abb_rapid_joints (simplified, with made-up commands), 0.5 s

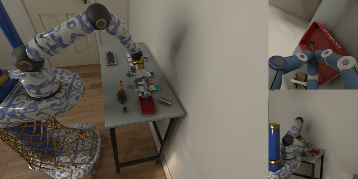R joints -10 59 18 89 -72 78 -31, 570 -6 57, 14 -81 -57, -8 57 -82, 2, tips 0 -10 146, 8 4 146, -8 4 146. Torso joints 515. Base. Camera 445 -552 620, 8 72 -68, 100 -9 3
MoveAbsJ [-10.3,58.7,17.7,88.6,-71.5,78.2,-30.7], v10, fine, tool0;
g_MoveTo 2.2;
Set_thumb [0.0,-9.7,146.5];
Set_index [7.9,3.6,146.1];
Set_middle [-8.1,3.9,145.9];
Set_torso [514.7];
Set_base [0.0,0.0,0.0];

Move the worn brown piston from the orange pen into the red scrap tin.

MoveAbsJ [-10.1,59.8,17.1,88.4,-72.1,77.2,-30.1], v30, fine, tool0;
g_MoveTo 5.4;
Set_thumb [0.0,-10.9,146.7];
Set_index [9.1,3.8,146.2];
Set_middle [-9.3,4.1,146.0];
Set_base [-0.1,0.0,0.0];
